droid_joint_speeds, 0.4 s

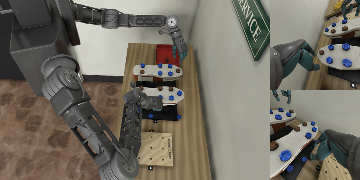R joints 42 62 -81 131 11 -64 98, 413 -164 145, 6 24 -97, 99 -17 2, 22, tips 14 21 125, 15 72 126, 7 44 74, -10 40 66. L joints 54 18 -46 63 72 -71 -47, 645 82 202, 0 0 -100, -31 95 0, 22, tips 15 -21 124, 15 -72 126, 6 -43 74, -10 -41 66. Torso joints 432. Base. Camera 153 -757 1107, 16 60 -79, 96 -27 -1

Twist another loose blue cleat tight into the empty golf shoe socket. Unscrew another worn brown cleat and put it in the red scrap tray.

[-0.16, -0.20, -0.14, -0.34, -0.32, 0.17, 0.17, 0.77, 0.000, 0.000, 0.000, 0.000, 0.000, 0.000, 0.000, 0.000, 0.000, 0.000, 0.000, 0.000, 0.14, -0.24, -0.05, -0.23, 0.08, -0.14, -0.29, 0.77, 0.000, 0.000, 0.000, 0.000, 0.000, 0.000, 0.000, 0.000, 0.000, 0.000, 0.000, 0.000, -0.001, 0.000, 0.000, 0.000]
